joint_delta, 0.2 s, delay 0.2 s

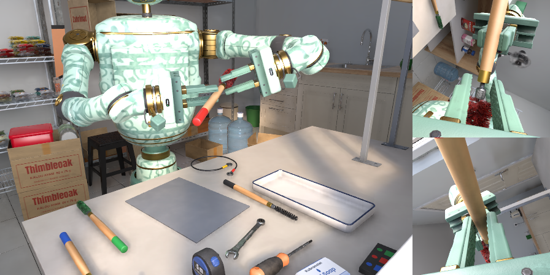R joints 63 5 -42 63 135 -59 44, 605 104 340, 9 99 6, -21 7 -98, 15. L joints 95 41 -87 62 -52 98 -22, 565 153 354, -21 -92 -32, 4 -33 94, 24. Torso joints 303. Base. Camera 1294 -78 462, -93 22 -31, 24 97 -2

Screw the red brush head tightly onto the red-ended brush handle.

R500500501500501500499485 L245510631548867411496500
